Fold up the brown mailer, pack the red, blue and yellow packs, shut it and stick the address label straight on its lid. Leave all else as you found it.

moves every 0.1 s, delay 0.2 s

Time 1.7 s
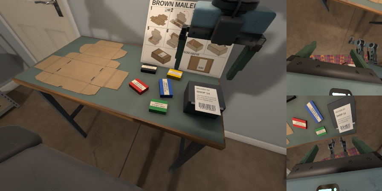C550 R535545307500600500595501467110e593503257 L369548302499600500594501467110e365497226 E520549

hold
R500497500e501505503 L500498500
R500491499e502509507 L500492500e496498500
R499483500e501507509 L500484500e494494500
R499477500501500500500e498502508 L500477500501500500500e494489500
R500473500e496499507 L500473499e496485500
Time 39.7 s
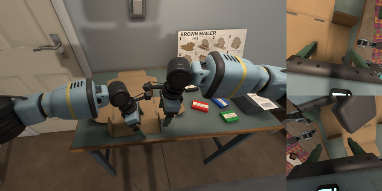C547 R525603319487599495509507599074e603550298 L498624319538593500509496400109e409562286 E494547

R530494514488534506492e528498481
R526498522489533506500e523502483
R525503528489533507492e516505487
R524505532489534507500e512504490
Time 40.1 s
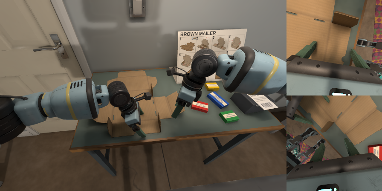C547 R536600324474596488550524583063e616550290 L498624319538593500509496400109e409562286 E494547

R523506534489534506492
R521508534489533506500
R515515533489531506494
R506525532490529505500
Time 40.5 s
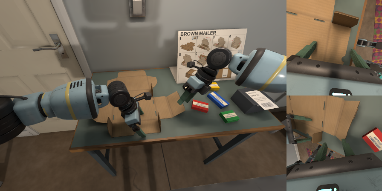C547 R546602338459590489580542543047e619552286 L498624319538593500509496400109e409562286 E494547

R496531524493522504500
R489531512497512502500
R485521503499504500475
R481505500
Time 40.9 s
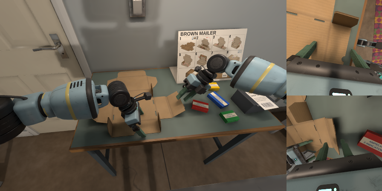C547 R545615348450587494586550510035e616558288 L498624319538593500509496400109e409562286 E494547

R484495500501500500473e495496504
Re498495502
hold
hold
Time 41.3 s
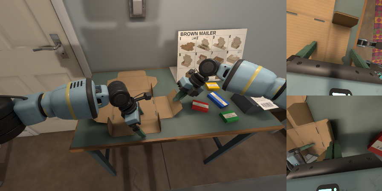C547 R540615348451587495586550510003e613558290 L498624319538593500509496400109e409562286 E494547

R499501500
hold
hold
R496494500501500492500
R492487500502500484500
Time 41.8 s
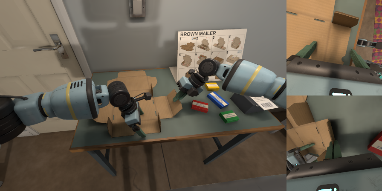C547 R540615348451587495586550510002e613558290 L498624319538593500509496400109e409562286 E494547

R489482499502500481500
R487482499502500482500
R485482499502499482500
R482481499502499482500
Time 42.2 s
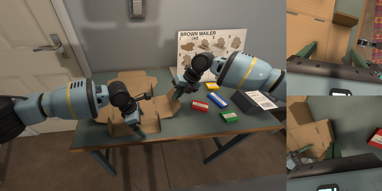C547 R537609347473596497596528511003e606550296 L498624319538593500509496400109e409562286 E494547

R480482499502500483500e464478517
R478483499502500485500
R476485498502500487500
R476488498502500488500
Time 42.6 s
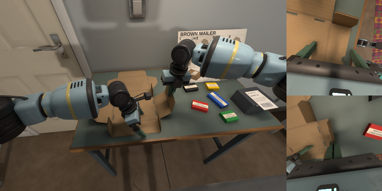C547 R529601346500600500599500511003e590541304 L498624319538593500509496400109e409562286 E494547

R479491499501500491500
R486495500
R503500501500500506500
R517505503499500516500
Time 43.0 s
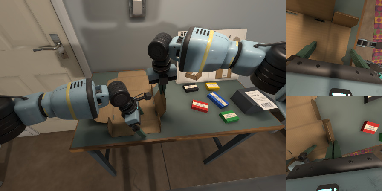C547 R520597345516599502598484511002e578538307 L498624319538593500509496400109e410562286 E494547

R524509503498500520500
R523511503498500520500
R521513503497500520500e540516483
R519513503498500518534
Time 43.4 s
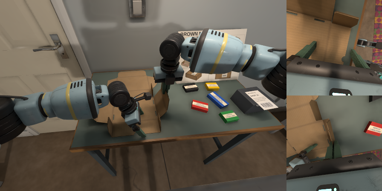C547 R527599346493600500599507512003e596544301 L498624319538593500509496400109e409562286 E494547

R512509502498500511500
hold
hold
hold
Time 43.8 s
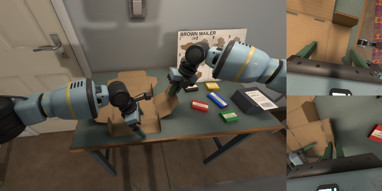C547 R534603347472596497595528512033e605549297 L498624319538593500509496400109e409562286 E494547

hold
R501498501
R504483499501498500500
R507469497501493500509
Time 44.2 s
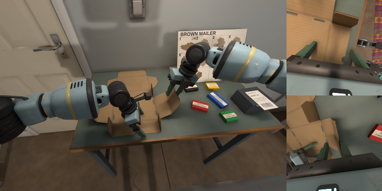C547 R534603347473596497595528511037e605548297 L498624319538593500509496400109e409562286 E494547

R502474489503483499500
R495488481505473498517
R490497477506468497500e499495501
R489498477506467497509e497494502
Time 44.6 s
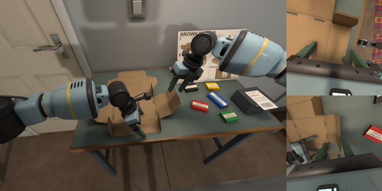C547 R534593342475597495590525536054e607545296 L498624319538593500509496400109e409562286 E494547

R489499477506467497500
R489500478506467498508
R489503478506467498500
R488507479506468497508
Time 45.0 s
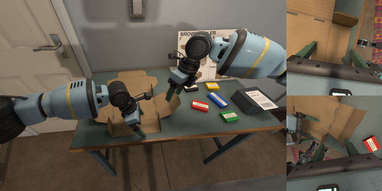C547 R529592332482598495562516577071e606543296 L498624319538593500509496400109e409562286 E494547

R485513480506468497500e489502506
R483520482505467498509e487504507
R482527485506467498500
R481531487506470498500
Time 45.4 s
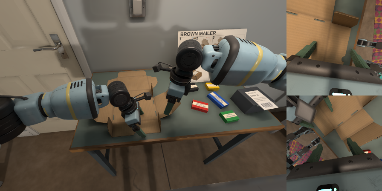C547 R523597323488599497518505598088e602545299 L498624319538593500509496400109e409562286 E494547

R488520492503481499500
R496507497
hold
hold
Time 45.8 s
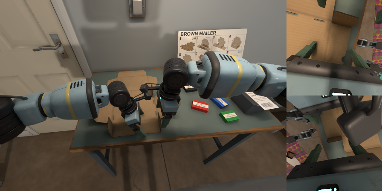C547 R518606319491600499488500599088e598548301 L498624319538593500509496400109e409562286 E494547

R500513501 L499508499
R500525501500501499500 L499510500
R501530500
R501527502
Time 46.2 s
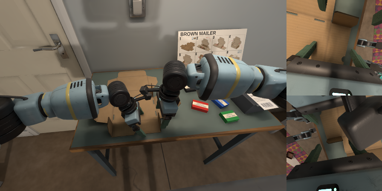C547 R518611319492600499489500599088e597551301 L498624319538592500509496400108e409562286 E494547

R500517510e498506500
R499506517e495499502
R498497517
R498493513
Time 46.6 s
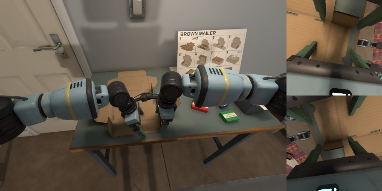C547 R518619322492600499489500599089e595555301 L498624319538592500509497400108e409563286 E494547

R499489515
R499486517
R498485520
R497485523
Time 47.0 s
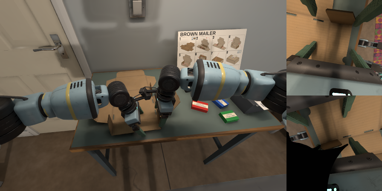C547 R517615327492600498489501599090e594553302 L498624320538592501509498400110e409562286 E494547

R497488527
R498493530502501500500
R497500529
R498505527
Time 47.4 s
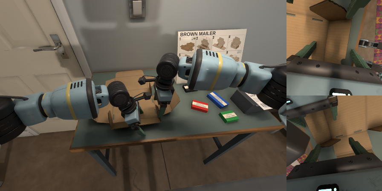C547 R516608338492600497489502599090e589550304 L498624321538592501509498400110e409563287 E494547

R499509522e491500503
R500512517
hold
R502510504
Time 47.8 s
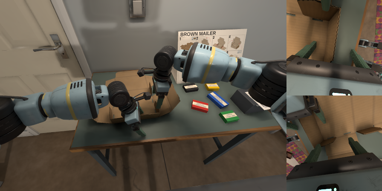C547 R515608345491600497489502599088e585549305 L498624320538592502509498400110e409562286 E494547

hold
hold
hold
L498497511499496501480
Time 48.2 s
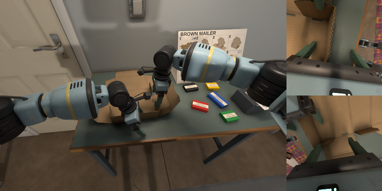C547 R515608345491600497490502599088e584549305 L498624320538592502509498400110e409562286 E494547

L497488523502493501460
L498487521501494500460
L499494508499498500460
L500499501499500500460
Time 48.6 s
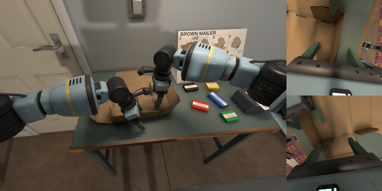C547 R515608345491600497490502599088e584549305 L497621326537593506516501401076e410560287 E494547

L500500500500500500460
L500501501500500500460
L500500501500500500467e500496501
hold
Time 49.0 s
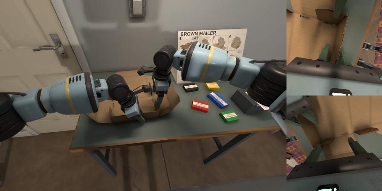C547 R515608346491600498490501599087e584549305 L497620327537593506516500401012e410560287 E494547

hold
hold
L500502501
L500505501
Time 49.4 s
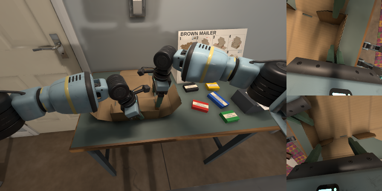C547 R515608346491600498490501599088e584549305 L497620326537593506515500401004e410559287 E494547

L500508501
L500509501
hold
hold
R500494509
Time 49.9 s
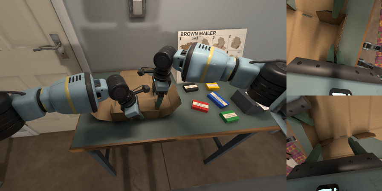C547 R515608346491600499490501599087e584549305 L497620327537593506514501401004e410559287 E494547

R500482521
R498482534502501500500
R497494542
R497502544500501500500
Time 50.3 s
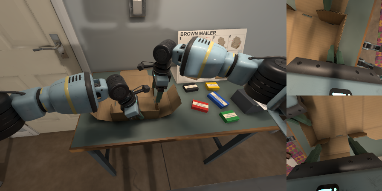C547 R515603354492600499490500600088e579547307 L497620327537593506514501401004e410559287 E494547

R498510539500501500500
R498518533501501500500
R499529522
R500539508
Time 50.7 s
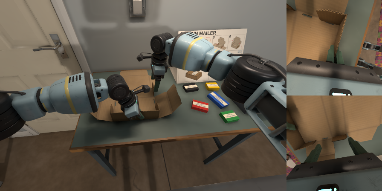C547 R514606370491600499492500600088e562549308 L497620327537593506514501401004e410559287 E494547

R501532495e506513499
R502515486e522503500
R502501485
R501496488
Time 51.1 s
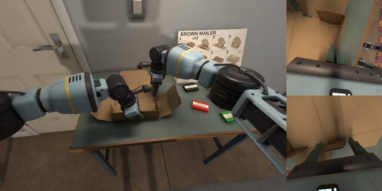C547 R514618369492600500492499600088e563555307 L497620327537593506514501401004e410560287 E494547

R500493487499500500497
R500490485498500500494
R501489482
R502489478497500500492
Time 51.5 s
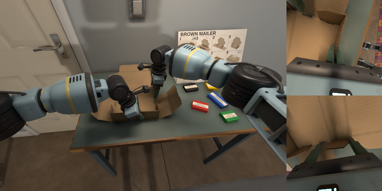C547 R514614365491600502492497600089e570553307 L497621326538592505514500401004e410560287 E494547

R502492475
R501496474496499499493
R501501475
R502506477496500500495
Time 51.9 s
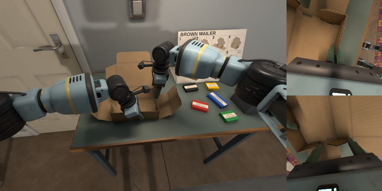C547 R515608357491600503492496600078e579550307 L497621326538592505514500401004e410560287 E494547

R502509481e510501498
R502510485496500499496
R502511487
R501511488
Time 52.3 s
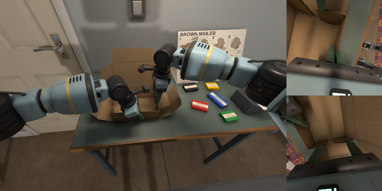C547 R515608349491600502492498600070e584549306 L497621327538592506514500401004e410560288 E494547

R501510491
hold
hold
hold
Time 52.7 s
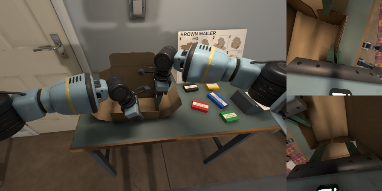C547 R515609347491600501493498600067e585550305 L497621326538592506514501401004e410560287 E494547

L500508504499498501516
R501509494
L500507503
hold
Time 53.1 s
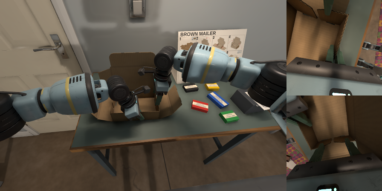C547 R515608346491600500492499600069e585549305 L497623327537593506515500401020e410560287 E494547

L500493499500500500500
L500473499500503500500
L498455499500505500500
L492448498500503498500
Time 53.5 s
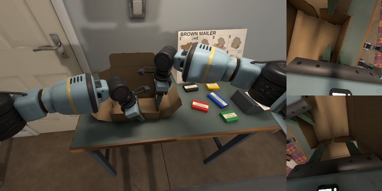C547 R515608346491600500492500600069e585549305 L497618326537593505514500401020e410558287 E494547

L481454499499497496500e476479493
L463470504496484491500e458489481
L447484508495473487500
L439490509494469486500
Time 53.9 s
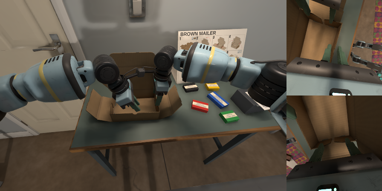C547 R515608346491600500492500600069e585549305 L488598326543590507521497402020e399550283 E494547

L439491509494469486500
L440491510494469486500e454503454
L440492510495469486503e461498455
L441495510495468486500
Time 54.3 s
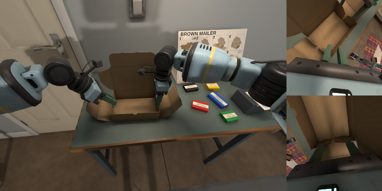C547 R515608346491600500492500600069e585549305 L462594330555580524561481423020e376553265 E494547

L444501510494469486507
L450507511494469486500
L454516512495468486509
L459523513495469487500
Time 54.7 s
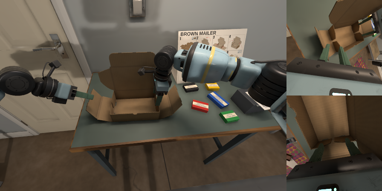C547 R515608346491600500492500600069e585549305 L435594335554570547584457467036e364553247 E494547

L467532516495471488500
L486545520496478490500e505514506
L502548520498487494500
L506530512499494498500
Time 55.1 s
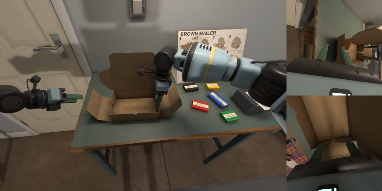C547 R515608346491600500492500600069e585549305 L424608341545565561582443500038e363558242 E494547

hold
hold
hold
L516499501500500495500
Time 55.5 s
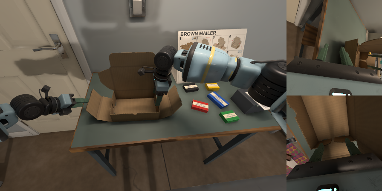C547 R515608346491600500492500600069e585549305 L425615344543565563581441504038e365561245 E494547

L531497500500500490500
L536491500501500486500
L534486502501500483500
L536489502501500485500
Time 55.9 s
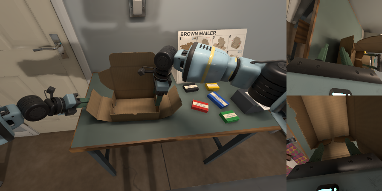C547 R515608346491600500492500600069e585549305 L435613344551558563572431504038e366564247 E494547

L536493502501500489500e510509512
L536496502
L534496501500501500500
L530499500499501505500
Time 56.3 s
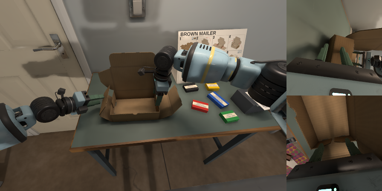C547 R515609346491600500492500600069e585550305 L451609345560547564560420503039e370569251 E494547

L524500500499501509500
L513501501499500507500
hold
hold
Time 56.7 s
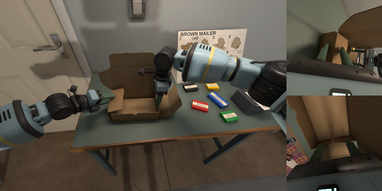C547 R515608346491600499492500600069e585550305 L460608345557553563566425503039e375572257 E494547

hold
L504502502499500510500
L508504503499500520500
R501510498500500500500 L509504503499500523500
L507506502499500523500
